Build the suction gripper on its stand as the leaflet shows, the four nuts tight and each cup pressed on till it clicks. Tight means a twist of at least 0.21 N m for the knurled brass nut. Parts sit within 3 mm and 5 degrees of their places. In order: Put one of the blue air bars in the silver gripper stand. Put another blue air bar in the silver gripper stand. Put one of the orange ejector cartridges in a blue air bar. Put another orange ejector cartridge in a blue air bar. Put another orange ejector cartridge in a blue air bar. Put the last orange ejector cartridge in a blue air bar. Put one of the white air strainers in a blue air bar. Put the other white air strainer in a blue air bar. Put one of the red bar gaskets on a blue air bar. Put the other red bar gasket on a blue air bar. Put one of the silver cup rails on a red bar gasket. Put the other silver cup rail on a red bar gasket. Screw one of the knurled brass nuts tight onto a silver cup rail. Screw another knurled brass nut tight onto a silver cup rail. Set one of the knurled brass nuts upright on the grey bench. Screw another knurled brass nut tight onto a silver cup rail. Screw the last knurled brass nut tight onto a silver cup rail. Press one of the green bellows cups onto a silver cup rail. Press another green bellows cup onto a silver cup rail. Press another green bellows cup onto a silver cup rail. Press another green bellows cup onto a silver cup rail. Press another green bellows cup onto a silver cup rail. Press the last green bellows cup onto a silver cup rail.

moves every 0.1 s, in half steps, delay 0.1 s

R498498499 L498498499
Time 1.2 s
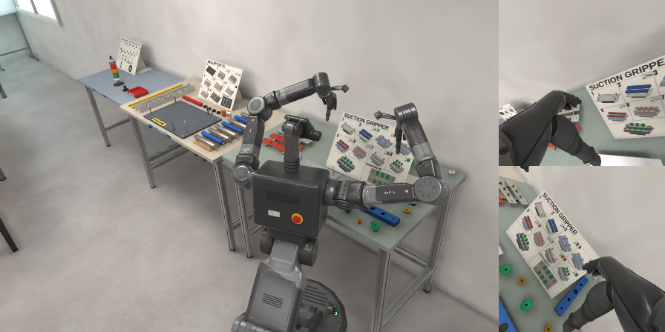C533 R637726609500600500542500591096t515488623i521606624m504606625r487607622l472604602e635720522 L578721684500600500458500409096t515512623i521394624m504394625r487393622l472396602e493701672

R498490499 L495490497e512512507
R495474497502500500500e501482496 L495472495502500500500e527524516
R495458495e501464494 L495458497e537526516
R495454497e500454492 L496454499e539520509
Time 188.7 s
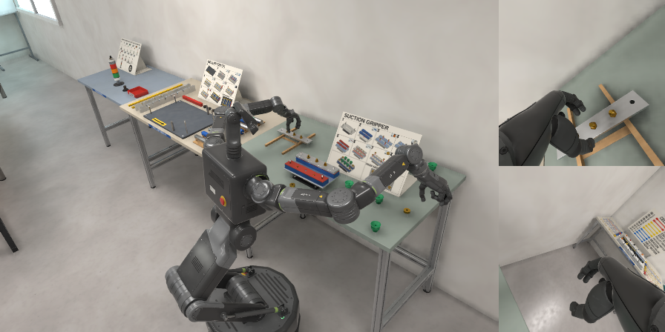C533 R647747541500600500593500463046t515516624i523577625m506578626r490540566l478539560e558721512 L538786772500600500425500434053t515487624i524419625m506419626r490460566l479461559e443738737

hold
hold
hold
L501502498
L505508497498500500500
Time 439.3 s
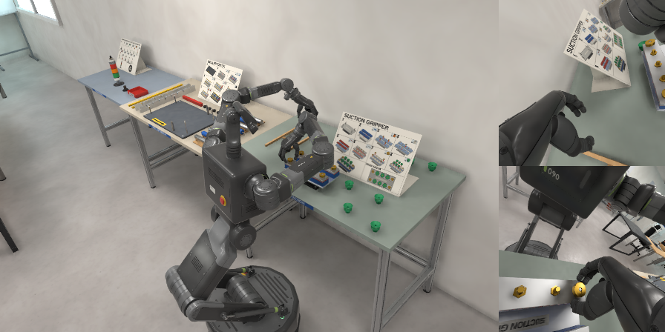C533 R526777679500600499402500479036t515521624i524572626m507572625r490541566l479539559e557734612 L555755739500600499403501524047t515484624i524423625m506423625r490459566l478460559e457713730

Rt500505500i500494500m500494500
Rt500505500i500494500m500494500
Rt500505500i500494500m500494500
Rt500503499i499497499m500498499
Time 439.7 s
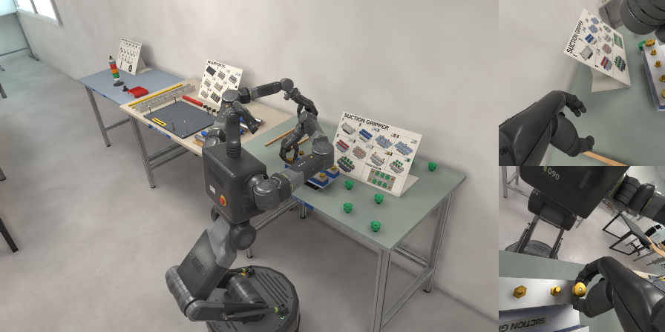C533 R526777679500600500402500479024t515526625i524565626m507566626r490541566l479539559e557734612 L555755739500600499403501524047t515484624i524423625m506423625r490459566l478460559e457713730

Rt501516495i498492497m499493496r500500498l500500499
Rt503529489i497486495m499487494r500500497l500500497
Rt504535485i497482493m499484492
Rr500500497
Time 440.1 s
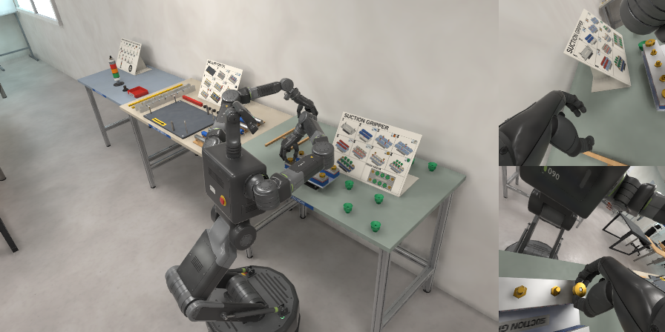C533 R526778679500600499402500479020t516529624i524563625m506564625r490541564l479539557e557734612 L555755739500600499403501524047t515484624i524423625m506423625r490459566l478460559e457713730

R498496499502524500500t503533486i497482493m499483493r500500497l501501498
R498496499502554500500t502531487m499484493l501501498e532494455
R500498498502574500500i498483494r500500497l501501498
R500498498500578500500t502533486i498482494l500500498
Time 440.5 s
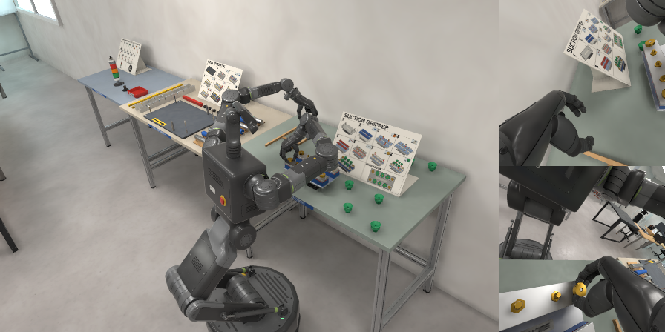C533 R526778679501600500400501503019t516529624i523563625m505564625r490541561l479540555e560734608 L555755739500600499403501524047t515484624i524423625m506423625r490459566l478460559e457713730

R500498498500580500500t502531487i498483494r500500497l500500498e534478436
R500498500502578500500t505531487i497485494l500500498
R500498500502580500500t507533486i496485494m500483492r500501497l500501498
R502496501502580500500t508533486m500482492e510442455
